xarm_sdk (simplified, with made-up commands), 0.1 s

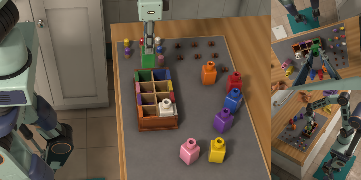R 436 35 206, 1 0 -100, 1 100 0, 23. Base. Camera 333 -857 1037, 5 65 -76, 100 -8 0
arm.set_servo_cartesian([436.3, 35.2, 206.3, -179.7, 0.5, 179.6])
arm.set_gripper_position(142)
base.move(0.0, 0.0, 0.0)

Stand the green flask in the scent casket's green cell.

arm.set_servo_cartesian([430.9, 43.7, 201.2, -179.7, 0.5, 181.1])
arm.set_gripper_position(83)
base.move(0.0, -0.1, 0.0)
